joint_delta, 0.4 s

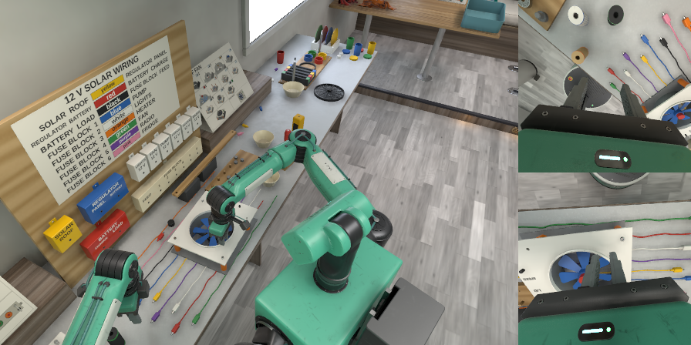R joints 94 24 -91 114 93 -87 -113, 471 -19 136, 2 2 -100, -39 92 2, 18. L joints 121 72 -99 128 110 -101 -74, 408 334 253, 0 0 -100, 76 -65 0, 56. Torso joints 582. Base. Camera -97 416 1160, 48 -52 -70, -73 -68 1

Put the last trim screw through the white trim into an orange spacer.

R510604482429504497689500 L500501500500500500499500 B500500500
